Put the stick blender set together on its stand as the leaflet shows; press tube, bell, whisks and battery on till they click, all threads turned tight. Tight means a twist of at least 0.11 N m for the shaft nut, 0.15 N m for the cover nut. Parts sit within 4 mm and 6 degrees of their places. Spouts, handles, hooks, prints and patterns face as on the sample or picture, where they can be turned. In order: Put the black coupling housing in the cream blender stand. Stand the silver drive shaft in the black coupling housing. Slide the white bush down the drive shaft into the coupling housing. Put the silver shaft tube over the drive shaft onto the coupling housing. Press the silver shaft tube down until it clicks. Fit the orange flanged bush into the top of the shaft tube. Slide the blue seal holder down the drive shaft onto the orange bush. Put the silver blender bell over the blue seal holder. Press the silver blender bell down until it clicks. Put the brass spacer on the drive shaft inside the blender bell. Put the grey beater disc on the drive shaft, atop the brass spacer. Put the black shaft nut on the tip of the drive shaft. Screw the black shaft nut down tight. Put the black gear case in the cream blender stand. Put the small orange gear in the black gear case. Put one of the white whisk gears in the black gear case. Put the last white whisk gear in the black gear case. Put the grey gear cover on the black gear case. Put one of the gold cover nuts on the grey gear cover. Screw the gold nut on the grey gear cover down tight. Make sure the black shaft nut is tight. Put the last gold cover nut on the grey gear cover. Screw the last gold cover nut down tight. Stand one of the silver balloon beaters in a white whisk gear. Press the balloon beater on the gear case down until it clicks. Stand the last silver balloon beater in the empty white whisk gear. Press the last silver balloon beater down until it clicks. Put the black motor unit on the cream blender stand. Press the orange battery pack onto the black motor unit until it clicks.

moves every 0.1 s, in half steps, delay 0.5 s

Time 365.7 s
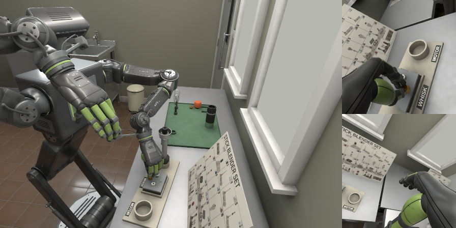C531 R455569352499600500592501460096t515488623i521606624m504606625r487607622l472604602e357524344 L480660400498600500431499573003t515462624i523444625m507444626r490460566l479461560e498593483

L500498503501454499500e486482460
L500508503501492499500
L499516504500524500500
L499512504500556500500e518480532
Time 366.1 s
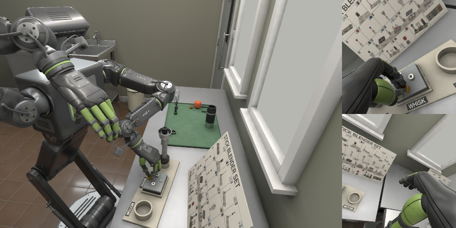C531 R455570352499600500592501460096t515488623i521606624m504606625r487607622l472604602e358524344 L480660400498600499400498501003t515462624i523444625m507444626r490460566l479461560e492601464

L497510503501580501500m500498501e526474551
L497508503501590501500m500497502e527480566
L499508504501592501500t498500501e526476573
L499508504500594500500t498501501i501500500m500496503e521474575
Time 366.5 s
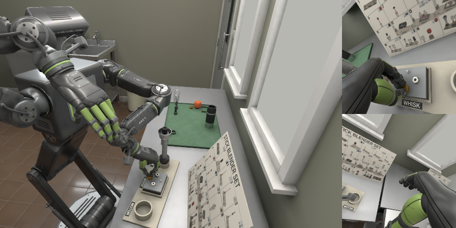C531 R455570352499600500592501460096t515488623i521606624m504606625r487607622l472604602e358524344 L480661400500600499403500477003t515462624i523444625m507445624r490460566l479461560e491598461

L499508504500594500500m500495503e517472573
L499510504500594500500t498501500e512470565
L500508506500590500500m500494503e507468552
L500508506500568500500m501493504e503468531
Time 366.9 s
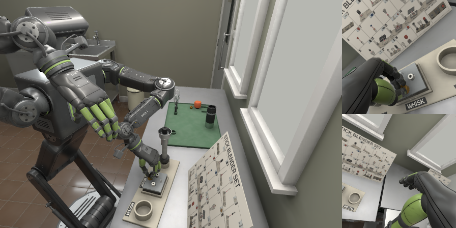C531 R455569352499600500592501460096t515488623i521606624m504606625r487607622l472604602e358524344 L480661400499600499406499533001t516462624i523444625m506447624r490460566l479461560e496591474

L501506504500542500500t497502500i499500500
L500498503500508500500m501492504
L500490503499476501500
L500490503499444501500t500501500m501492504
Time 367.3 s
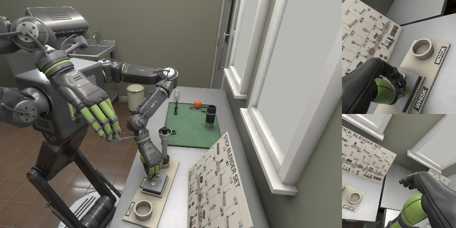C531 R455569352499600500592501460096t515488623i521606624m504606625r487607622l472604602e358524344 L479661400499600500449499586001t516461624i524444625m506447624r490460566l479461560e499584487

L497494503500422500500t501500500m500497501e496534459
L496496501499414499500t502499500m500503498
L497496500499412499500m499505497e486532429
L497498500500408500500
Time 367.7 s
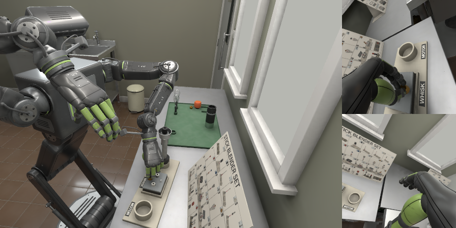C531 R455570352499600500592501460096t515488623i521606624m504606625r487607622l472604602e358524344 L479661400498600500467499594003t513463624i523444625m506444626r490460566l479461560e499581488

L497498500500410500500e476522419
L499498501501410499500m500501500e473516422
L499496501501414499500
L497498503500434500500
